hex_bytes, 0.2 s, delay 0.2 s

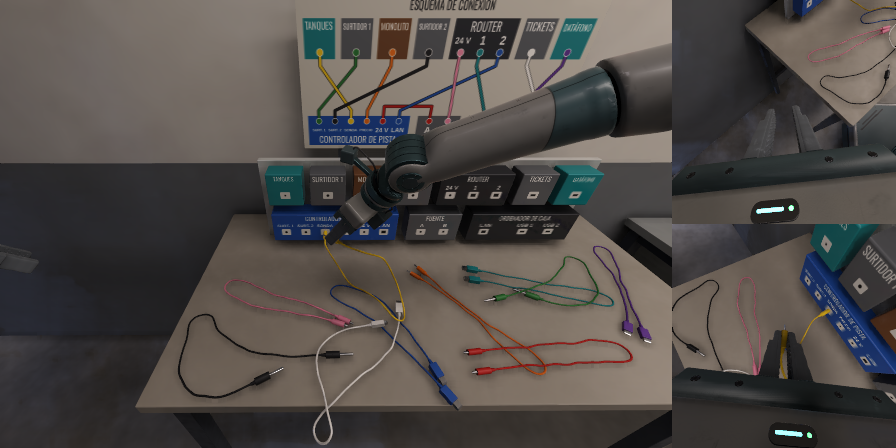R -4 391 490, -45 82 35, 62 0 79, 11. L -555 345 362, 33 82 47, 83 0 -57, 30. Base. Head 0 36. Camera 590, 0 59 81, 100 0 0

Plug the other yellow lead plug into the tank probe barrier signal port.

9B173B905656802A73FFF800800800800800800C4D800800800800800
